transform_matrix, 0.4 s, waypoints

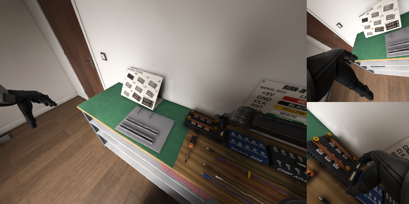R 434 -436 189, 0 0 -100, 80 -59 0, 62, tips 12 2 104, 20 76 105, 5 77 105, -8 34 56, -18 33 50. L 425 331 404, 0 0 -100, -100 0 0, 81, tips 13 10 103, 18 -89 104, 3 -90 105, -11 -90 102, -24 -88 86. Base. Camera 136 -11 663, 75 -10 -65, -13 -99 0
right matrix: 0.595 0.804 0.005 0.434 0.804 -0.595 0.000 -0.436 0.003 0.004 -1.000 0.189; gripper: 0.062; thumb: 0.012 0.002 0.104; index: 0.020 0.076 0.105; middle: 0.005 0.077 0.105; ring: -0.008 0.034 0.056; little: -0.018 0.033 0.050
left matrix: 0.000 -1.000 -0.002 0.425 -1.000 0.000 0.000 0.331 0.000 0.002 -1.000 0.404; gripper: 0.081; thumb: 0.013 0.010 0.103; index: 0.018 -0.089 0.104; middle: 0.003 -0.090 0.105; ring: -0.011 -0.090 0.102; little: -0.024 -0.088 0.086
base: 0.000 0.000 0.000

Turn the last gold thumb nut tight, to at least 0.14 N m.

done
